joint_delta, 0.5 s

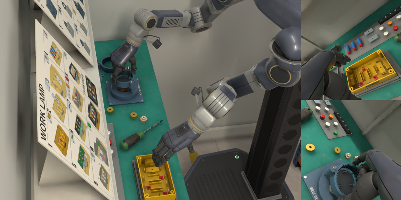R joints 71 37 -78 106 41 -73 -4, 474 -215 866, 0 0 -100, 91 41 0, 50, tips 15 2 125, 15 91 126, 7 43 67, -10 40 59, -21 39 54. L joints -49 39 76 125 -18 -100 -44, 426 247 939, 0 0 -100, -100 0 0, 96, tips 15 12 123, 21 -106 124, 4 -106 125, -13 -107 122, -28 -104 102. Torso joints 580. Base. Camera 794 1168 2146, -21 -68 -70, -96 27 3

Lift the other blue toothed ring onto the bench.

R455569561536553436553486t501517500i501482500m500501497r500501497l500501498 L498499502500502501500500 B500500500
